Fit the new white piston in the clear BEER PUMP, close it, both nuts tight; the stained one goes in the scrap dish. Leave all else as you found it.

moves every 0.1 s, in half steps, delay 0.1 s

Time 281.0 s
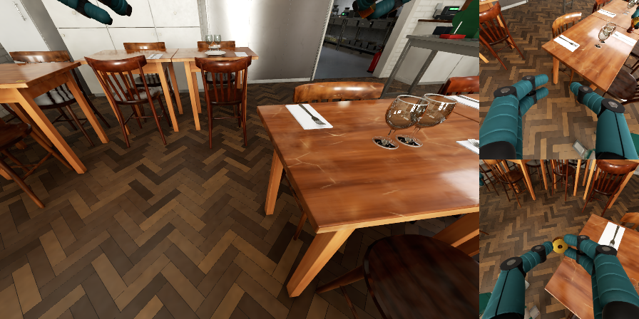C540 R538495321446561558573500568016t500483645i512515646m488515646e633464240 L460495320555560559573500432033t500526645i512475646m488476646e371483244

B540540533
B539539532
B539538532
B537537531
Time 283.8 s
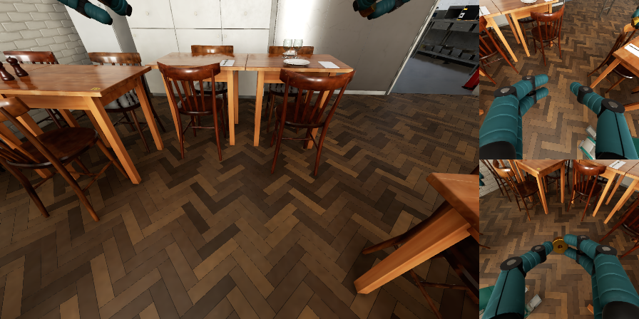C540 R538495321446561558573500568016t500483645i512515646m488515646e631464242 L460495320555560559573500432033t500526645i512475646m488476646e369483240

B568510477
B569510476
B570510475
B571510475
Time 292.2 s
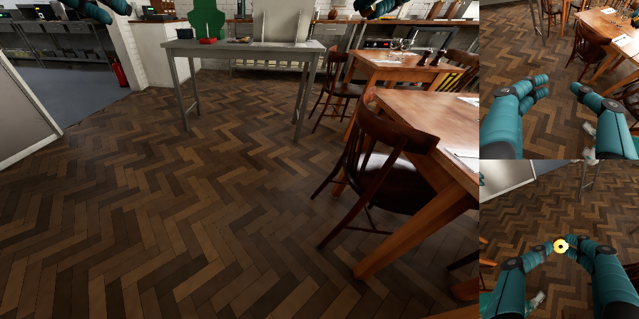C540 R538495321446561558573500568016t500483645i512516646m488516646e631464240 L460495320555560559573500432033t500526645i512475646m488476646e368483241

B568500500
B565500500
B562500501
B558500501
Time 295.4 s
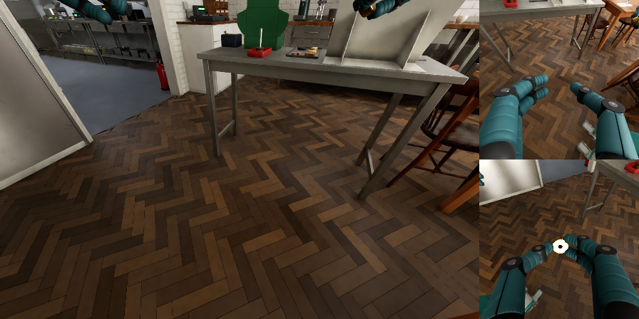C540 R538495321446561558573500568016t500483645i512516646m488516646e631464239 L460495320555559559573500432033t500526645i512475646m488476646e369483243

B569506535
B570506536
B571507537
B573507538
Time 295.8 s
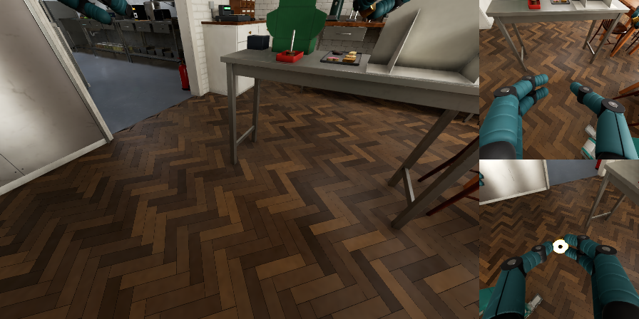C540 R538495321446561558573500568016t500483645i512516646m488516646e631464238 L460495320555560559573500432033t500526645i512475646m488476646e369483243

B574507539
B575507539
B576507539
B575507538
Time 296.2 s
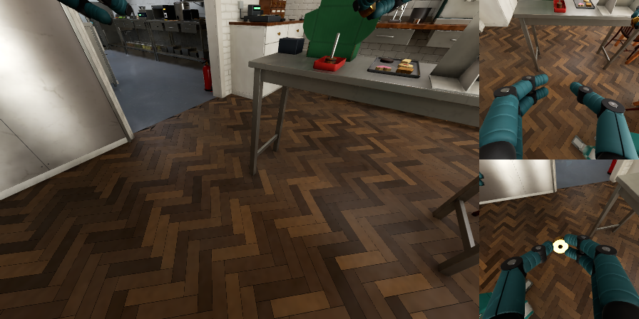C540 R538495321446561558573500568016t500483645i512516646m488516646e631464238 L460495320555560559573500432033t500526645i512475646m488476646e369483242

B575507538
B574507538
B574507538
B573507538
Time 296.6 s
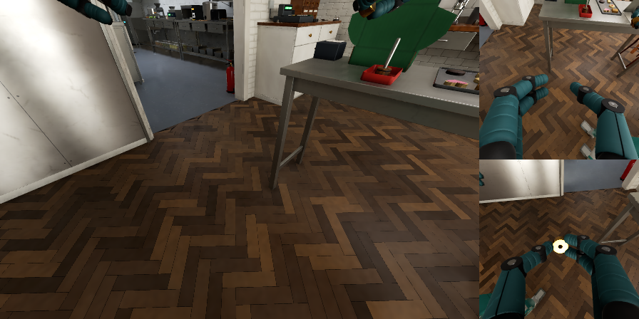C540 R538495321446561558573500568016t500483645i512516646m488516646e631464238 L460495320555560559573500432033t500526645i512475646m488476646e369483243

B571506537
B570506536
B568506535
B566506534
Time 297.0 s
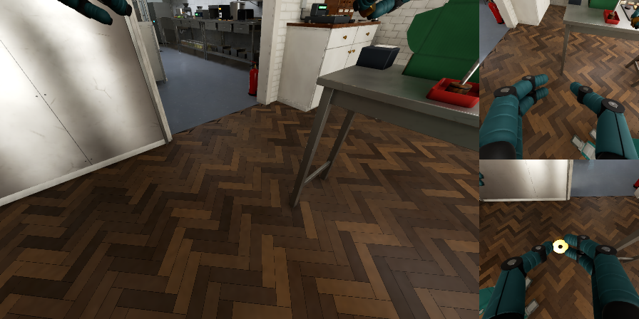C540 R538495321446561558573500568016t500483645i512516646m488516646e631464238 L460495320555560559573500432033t500526645i512475646m488476646e369483243

B564506533
B561505532
B558505530
B556505529
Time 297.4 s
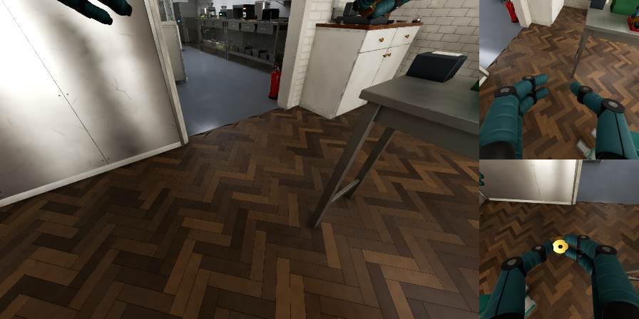C540 R538495321446561558573500568016t500483645i512516646m488516646e631464239 L460496320555560559573500432033t500526645i512475646m488476646e369483243

B553504527
B549504525
B546504523
B542503522
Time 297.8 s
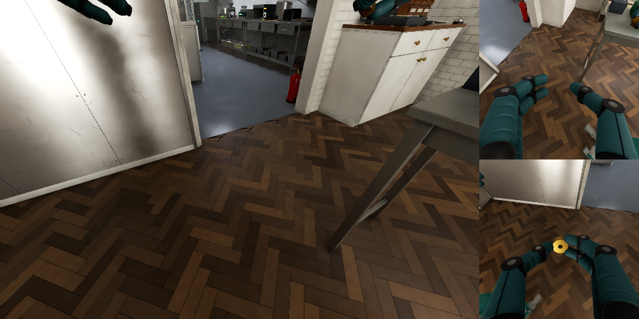C541 R538495321446561558573500568016t500483645i512516646m488516646e631464240 L460496320555560559573500432033t500526645i512475646m488476646e369483243

B538503520
B534503518
B531502516
B527501513
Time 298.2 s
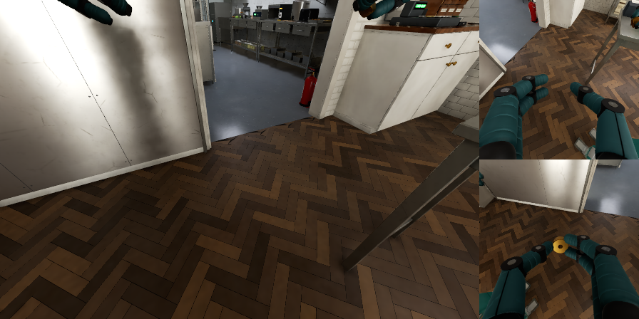C540 R538495321446561558573500568016t500483645i512516646m488516646e631464241 L460495320555560559573500432033t500526645i512475646m488476646e369483244

B522501511
B517501509
B513501507
B509501504
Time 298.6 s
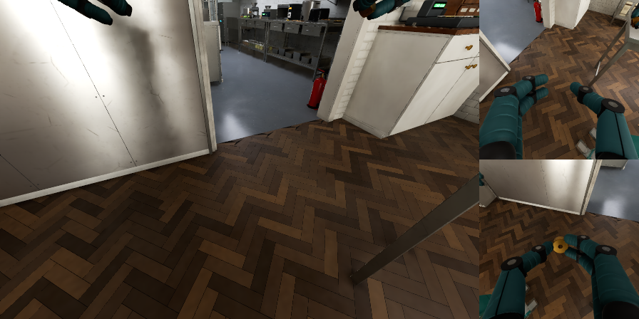C541 R538495321446561558573500568016t500483645i512516646m488516646e631464243 L460496320555560559573500432033t500526645i512475646m488476646e368483244

hold
B502500500
B504500498
B508501496
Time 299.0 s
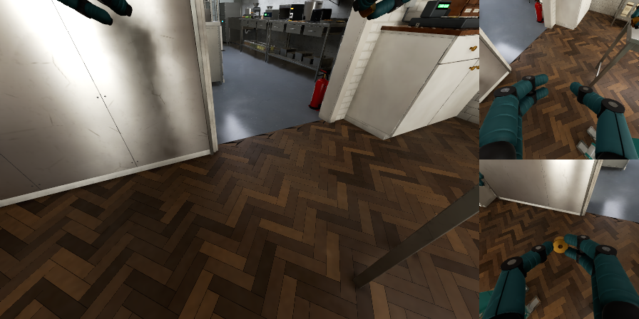C540 R538495321446561558573500568016t500483645i512516646m488516646e631464244 L460495320555559559573500432033t500526645i512475646m488476646e368483245

B513501493
B518501491
B522501489
B525502487
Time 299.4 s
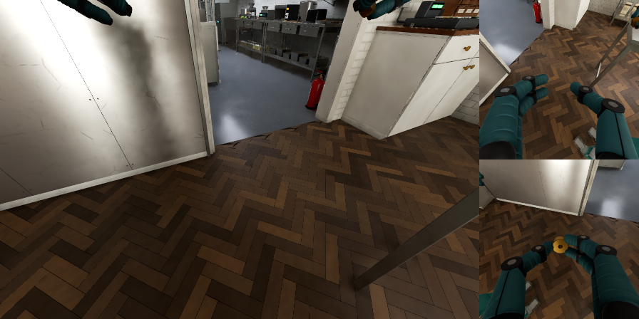C540 R538495321446561558573500568016t500483645i512516646m488516646e631464243 L460495320555559559573500432033t500526645i512475646m488476646e368483243

B529502484
B532502482
B536502481
B540503479
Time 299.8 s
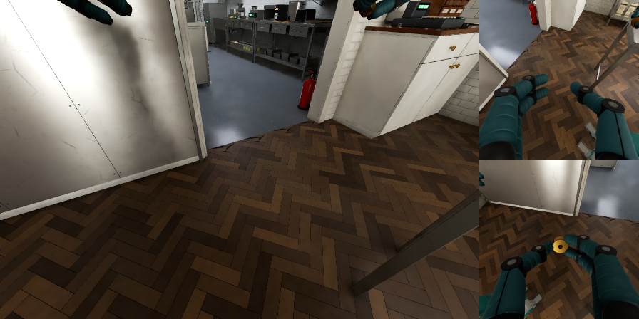C540 R538495321446561558573500568016t500483645i512516646m488516646e631464243 L460495320555559559573500432033t500526645i512475646m488476646e368483242

B543503477
B547503475
B550503473
B553503471
